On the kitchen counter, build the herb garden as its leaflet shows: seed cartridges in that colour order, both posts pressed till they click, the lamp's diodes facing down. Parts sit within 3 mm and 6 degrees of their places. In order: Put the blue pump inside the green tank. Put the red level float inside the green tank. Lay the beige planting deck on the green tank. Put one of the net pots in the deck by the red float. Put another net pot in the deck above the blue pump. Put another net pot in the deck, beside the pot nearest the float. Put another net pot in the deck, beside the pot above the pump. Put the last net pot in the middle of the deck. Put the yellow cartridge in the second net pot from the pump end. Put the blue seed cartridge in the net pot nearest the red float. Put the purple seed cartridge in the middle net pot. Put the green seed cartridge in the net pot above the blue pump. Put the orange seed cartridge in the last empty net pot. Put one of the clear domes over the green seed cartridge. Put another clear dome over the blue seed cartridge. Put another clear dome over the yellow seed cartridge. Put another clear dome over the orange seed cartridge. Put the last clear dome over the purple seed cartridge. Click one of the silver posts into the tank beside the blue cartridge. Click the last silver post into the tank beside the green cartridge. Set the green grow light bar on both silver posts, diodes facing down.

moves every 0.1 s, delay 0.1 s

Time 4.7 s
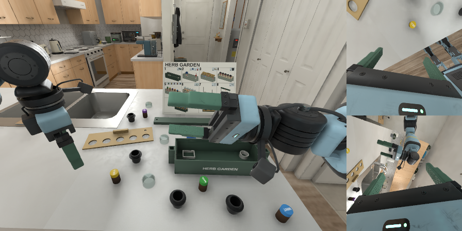C532 R496538311401495514498411455110e622544273 L433570317500600500569500428110e374531271 E500532

R527545556458529502500
R530541548459529502500e503505496
R530535540461528502500e503499497
R529527530464527502500e501492499
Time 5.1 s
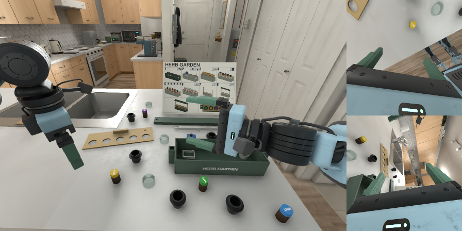C532 R509557334417514554496402520110e624548270 L433570317500600500569500428110e374531271 E500532

R528519522467526501500e499488501
R527517513468524500500e497485502
R526515505470522500500e497482501
R526515497471521500500e497482500
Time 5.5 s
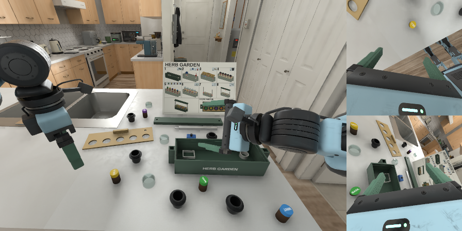C532 R522566342440544567515424563110e624544270 L433570317500600500569500428110e374531271 E500532

R525515490472520499500
R524513484473519497500
R523511480474518496500
R521509476476517496500e498484499
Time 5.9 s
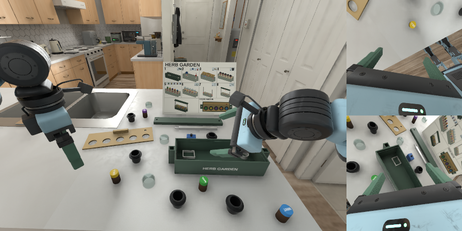C532 R533572337461572558536454581110e624537269 L433570317500600500569500428110e374531271 E500532

R520506474477515495500e498484499
R519503472479513494500
R517501471481512494500
R516500471482511494500e497487498
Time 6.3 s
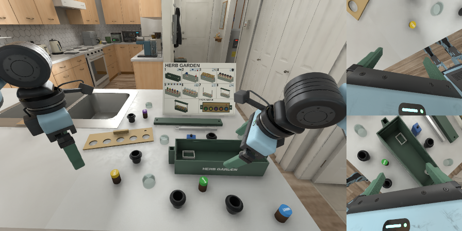C532 R542575325478590537553478582110e623532269 L433571318500600500569500428110e374531271 E500532

R514497473483510494500
R513495474485508494500
R511494476487507495500
R510495478489506495500
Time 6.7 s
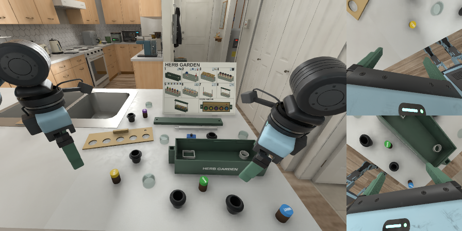C532 R548573313490598517563493577110e623527268 L433570317500600500569500428110e374531271 E500532

R509495481491505495500
R508495484492504496500
R506495487493503497500
R504496491495502497500
